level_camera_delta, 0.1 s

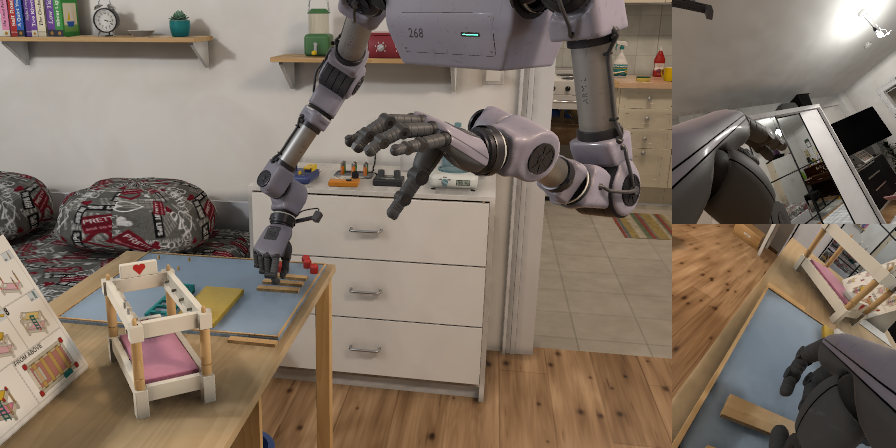R -142 647 1692, 0 100 0, -37 0 -93, 16, tips 16 25 109, 23 68 109, 5 44 74, -11 40 66, -27 37 59. L 50 202 884, -77 54 -33, 41 83 39, 96, tips 15 12 123, 26 -105 124, 5 -106 125, -16 -106 122, -40 -102 103. Base. Camera 679, 0 28 96, 100 0 0

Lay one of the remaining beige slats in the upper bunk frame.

R499500499500500500499t500500500i500501500m500500500r500500500l500500500 L500500500 B500500500
